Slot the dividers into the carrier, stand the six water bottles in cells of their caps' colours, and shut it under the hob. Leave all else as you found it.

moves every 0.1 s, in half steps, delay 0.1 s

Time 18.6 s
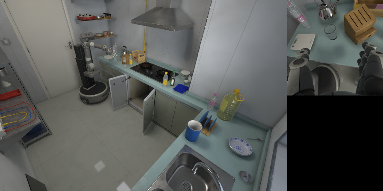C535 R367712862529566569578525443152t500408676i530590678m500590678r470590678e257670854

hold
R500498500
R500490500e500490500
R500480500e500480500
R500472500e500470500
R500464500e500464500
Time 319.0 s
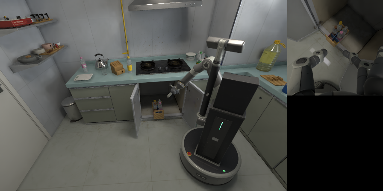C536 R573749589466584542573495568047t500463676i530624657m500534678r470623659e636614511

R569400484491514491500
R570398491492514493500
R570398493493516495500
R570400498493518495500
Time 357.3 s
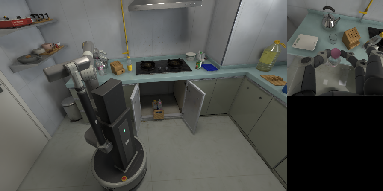C536 R364619601489563577599497517023t500477675i530596676m500523677r470600675e398597455

B493500501
B492500501
B491500501
B491500500
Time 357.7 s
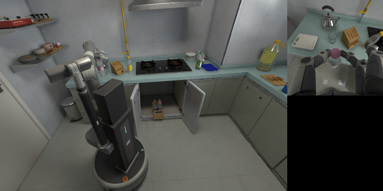C536 R367619599489563577599497517023t500477675i530596676m500523677r470600675e400597454

B490500500
B490500501
B490500501
B490500500
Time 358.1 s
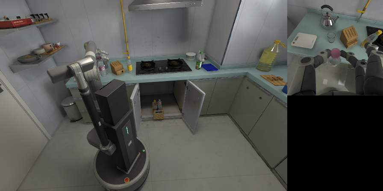C536 R370619597489563577598497517023t500477675i530596676m500523677r470600675e404597452

B491500500
B492500501
B493500501
B494500500
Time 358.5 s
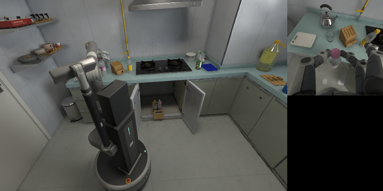C536 R374619595489563577598497517023t500477675i530596676m500523677r470600675e408597449

B496500500
B497500500
hold
hold
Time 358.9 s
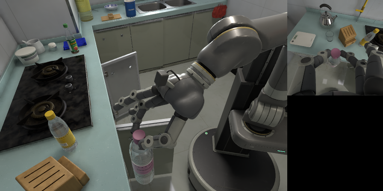C543 R493589309429563469457497590023t500477675i530596676m500523677r470600675e624567381

B498500500
B496500500
B494500500
B493500501
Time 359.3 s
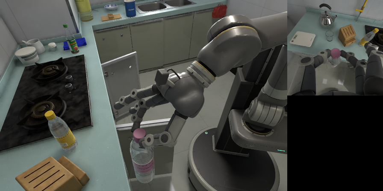C543 R494589310429563469457497590023t500477675i530596676m500523677r470600675e625567382

B491500501
B489500501
B488500501
B487500501
